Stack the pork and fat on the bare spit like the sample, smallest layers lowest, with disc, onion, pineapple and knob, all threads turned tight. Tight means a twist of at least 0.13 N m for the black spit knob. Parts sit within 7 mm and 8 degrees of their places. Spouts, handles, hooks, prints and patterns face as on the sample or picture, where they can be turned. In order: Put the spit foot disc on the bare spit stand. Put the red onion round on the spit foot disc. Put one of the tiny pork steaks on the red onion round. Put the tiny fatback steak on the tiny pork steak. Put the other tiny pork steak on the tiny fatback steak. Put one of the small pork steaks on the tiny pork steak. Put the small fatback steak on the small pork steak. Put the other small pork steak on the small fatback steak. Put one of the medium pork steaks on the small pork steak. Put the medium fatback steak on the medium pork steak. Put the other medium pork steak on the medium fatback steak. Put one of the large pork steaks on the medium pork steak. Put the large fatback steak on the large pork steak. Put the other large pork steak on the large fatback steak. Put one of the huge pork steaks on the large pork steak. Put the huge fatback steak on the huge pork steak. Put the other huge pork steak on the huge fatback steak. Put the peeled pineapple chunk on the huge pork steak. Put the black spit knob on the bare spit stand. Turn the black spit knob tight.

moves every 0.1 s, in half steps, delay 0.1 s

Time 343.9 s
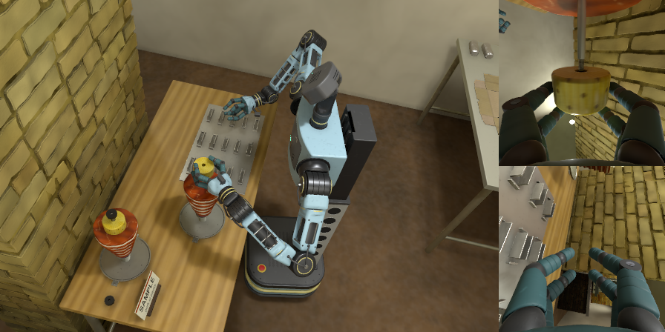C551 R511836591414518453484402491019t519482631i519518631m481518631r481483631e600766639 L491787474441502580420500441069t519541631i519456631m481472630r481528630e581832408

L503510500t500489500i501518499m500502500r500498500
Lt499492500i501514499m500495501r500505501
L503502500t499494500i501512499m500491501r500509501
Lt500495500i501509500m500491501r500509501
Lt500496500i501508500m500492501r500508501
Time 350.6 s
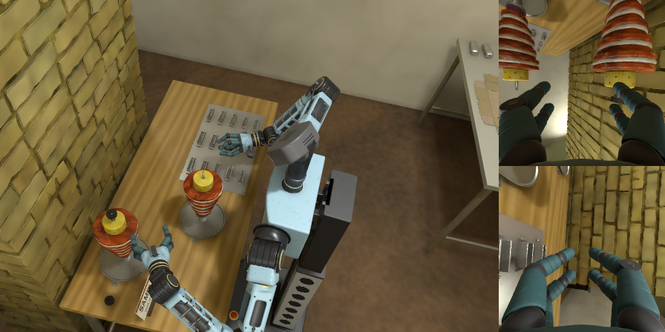C551 R505836536404518479482402496019t519482631i519518631m481518631r481483631e605766561 L450804408467532589407504464088t519552631i519448631m481448631r481551631e531822332

B506525487
R507500505 B504515492
hold
hold
hold
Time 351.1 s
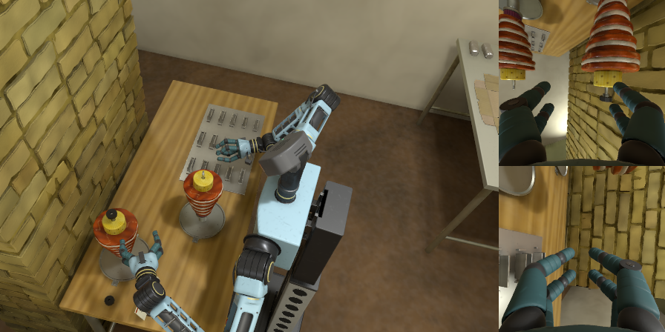C551 R504836531403518482482402497019t519482631i519518631m481518631r481483631e604766549 L445804405470533590406504467088t519552631i519448631m481448631r481551631e521822324

hold
hold
L493500493494500498500t500497500i500502500m500502500r500498500
L486502488487500494500t500488500i500512500m500512500r500489500
L479504485478500489500t500488500r500489500
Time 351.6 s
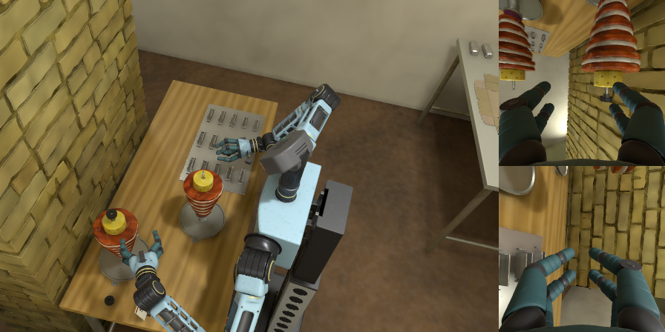C551 R504836531403518482482402497019t519482631i519518631m481518631r481483631e604766550 L444804404470534589406504467085t519550631i519449631m481449631r481550631e521821324

L472508480472498488500t500488500i500511500m500511500r500489500
L464516475466498486500t500488500i500511500m500511500r500489500
L459524471462498485500t500488500i500512500m500512500r500488500
L458532470460496484500t500495500i500512500m500511500r500489500
L458538473462496485500t500496500i500505500m500505500r500495500e459386486
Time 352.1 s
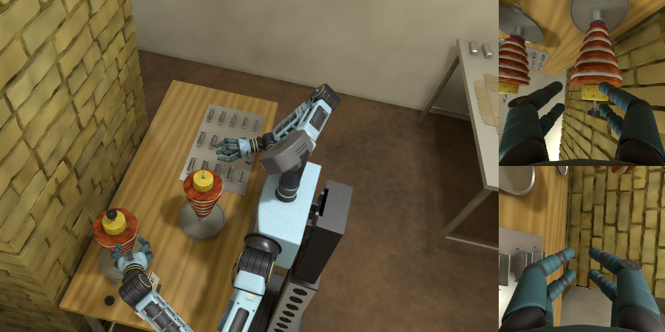C551 R504836531403518482482402497019t519482631i519518631m481518631r481483631e604766549 L437808400475556579406506466047t519530631i519467631m481467631r481533631e512807319

L455550466462494485500t500499500e456428503
L452564461460494484500t500495499i500506498m500506498r500494498
L451580463457494482500t500499500i500502500m500502500r500498500
L452594468454496482500t500495499i500508498m500508498r500492498
L454608472454496482500t500501500i500500501m500499500r500501500
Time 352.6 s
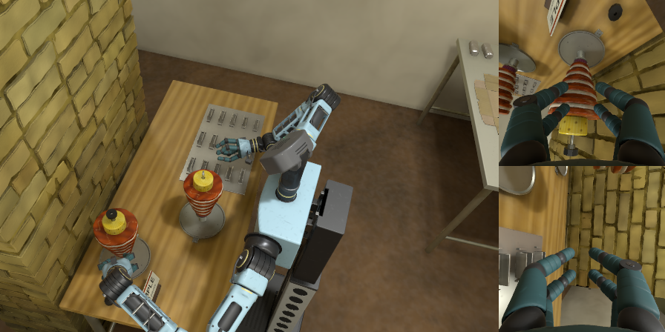C551 R504836531403518482482402497019t519482631i519518631m481518631r481483631e604766550 L427822392481580558408507460037t519526631i519473631m481474631r481527631e502797321

L457616474453496484500
L460624477453494484500t500502501i500497501m500497501r500503501
L463628479453494484500
L467628481454494485500
L472622485454496485500
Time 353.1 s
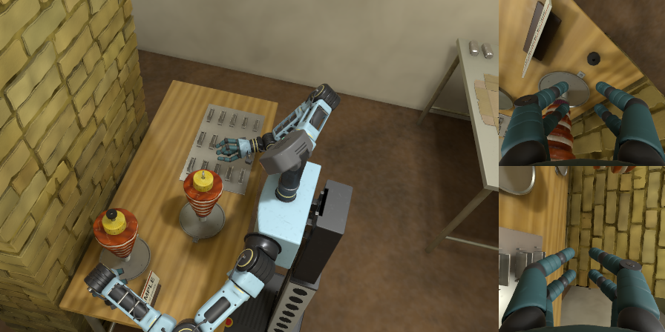C551 R504836531403518482482402497019t519482631i519518631m481518631r481483631e604766549 L416850385493597524411505455037t519527631i519473631m481473631r481527631e488808336

L478608489459496488500
L485590494465496490500
L491564496475498494500
hold
L502514501
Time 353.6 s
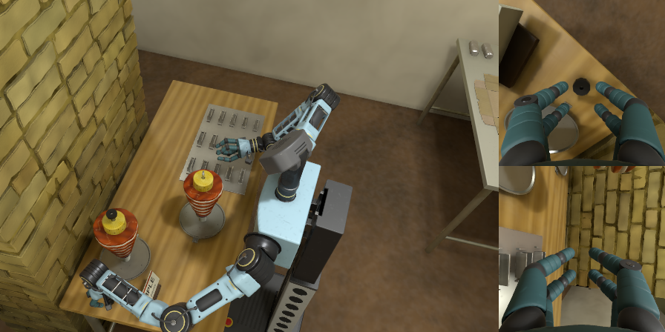C551 R504836531403518482482402497019t519482631i519518631m481518631r481483631e604766549 L413868382500600502412501452037t519527631i519473631m481473631r481527631e482812347

hold
hold
L502500501
L500502503
L501508506
L501518506
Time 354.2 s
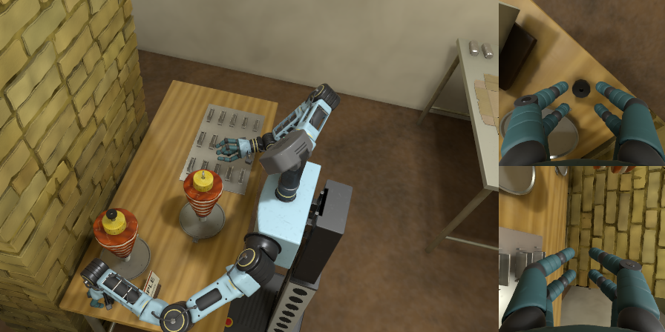C551 R504836531403518482482402497019t519482631i519518631m481518631r481483631e604766549 L413869383500600500412500453037t519527631i519473631m481473631r481527631e481812349

L501530506500498500500
L502538504
L503542502
L503534500
L503524500
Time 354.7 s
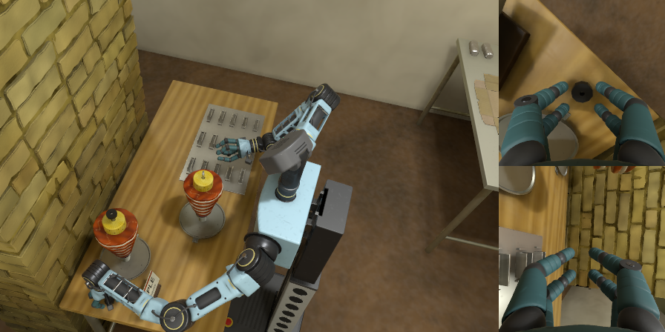C551 R504836531403518482482402497019t519482631i519518631m481518631r481483631e604766549 L413876384500600500412500452037t519527631i519473631m481473631r481527631e482815351

hold
hold
hold
Lt500494500i500506500m500505500r500495500
hold
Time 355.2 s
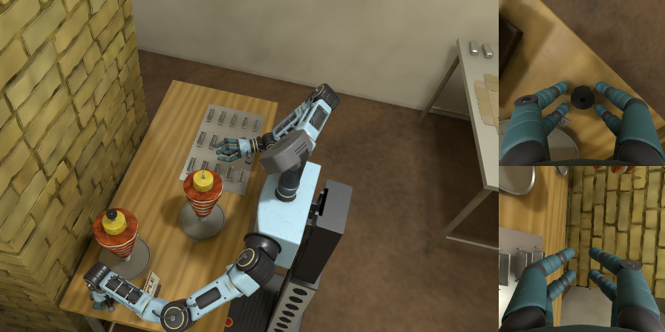C551 R504836531403518482482402497019t519482631i519518631m481518631r481483631e604766549 L413878384500600500412500452037t519527631i519473631m481473631r481527631e482815351

Lt500494500i500506500m500505500r500495500
Lt500494500i500506500m500505500r500495500
Lt500494500i500506500m500505500r500495500
Lt500494500i500506500m500505500r500495500
Lt500494500i500506500m500505500r500495500
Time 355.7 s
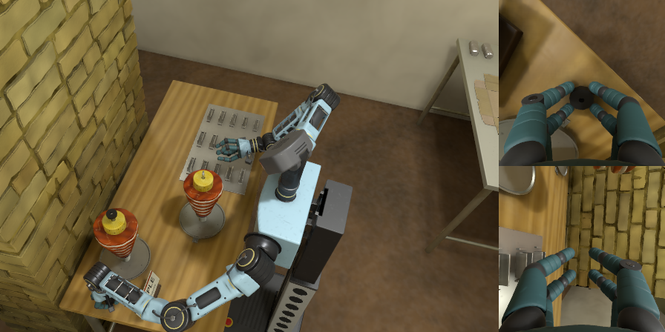C551 R504836531403518482482402497019t519482631i519518631m481518631r481483631e604766549 L413878384500600500412500452016t519516631i519483631m481482631r481519631e482815351

Lt500494500i500500499m500505500r500495500
Lt500494500i500499500m500505500r500495500
Lt500498499i500504499m500502499r500498499
Lt500496497i500512496m500508497r500493497
Lt500492495i500518493m500515493r500487494
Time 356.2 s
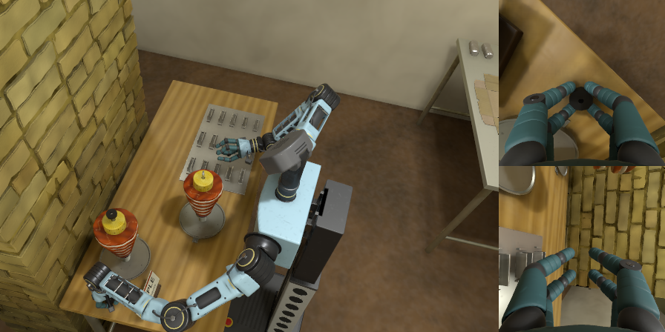C551 R504836531403518482482402497019t519482631i519518631m481518631r481483631e604766549 L413878384500600500412500452011t519511632i519484631m481484631r481516631e482815351

Lt500489495i500518492m500517492r500484493
L500494500i500516493m500515493
L501486498m500514494
L501470498t499492497
L501456498
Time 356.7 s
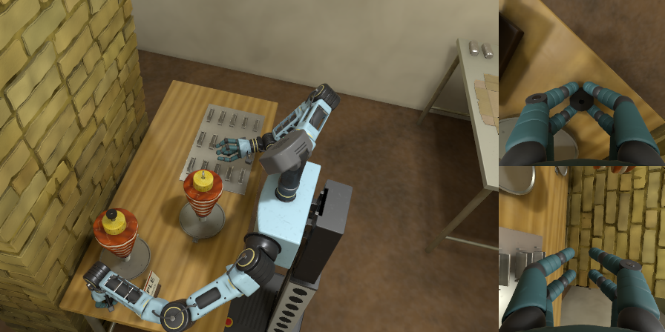C551 R504836531403518482482402497019t519482631i519518631m481518631r481483631e604766549 L413877384500600500412500452005t519509630i519488630m481487630r481514630e482815351

L503442500
L502434501
L503436500
L501446498
L501466498
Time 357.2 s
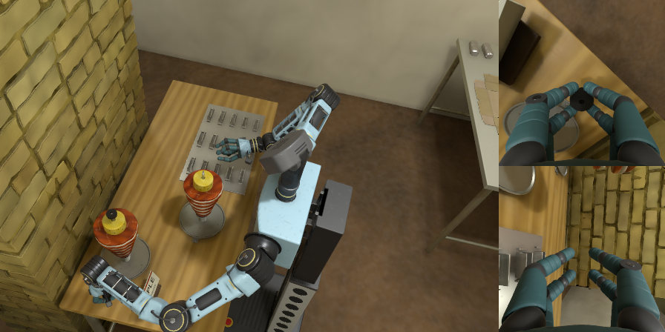C551 R504836531403518482482402497019t519482631i519518631m481518631r481483631e604766549 L413865384500600500412500452006t519510630i519488630m481487630r481514630e481812349

L501484498
hold
hold
hold
L517486504500492500500
L535472510500480500500
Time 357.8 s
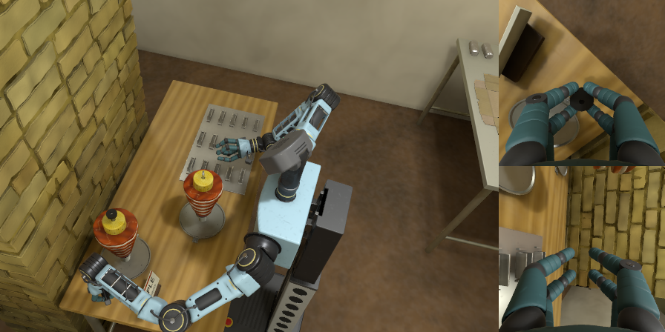C551 R504836531403518482482402497019t519482631i519518631m481518631r481483631e604766549 L413861384500600500413500451006t519510630i519488630m481487630r481514630e481810348

L556454518500466500500
L571444524500456500500
L584432530500446500500
L591424538501436498500e513482468
L595418545501428498500e505464469
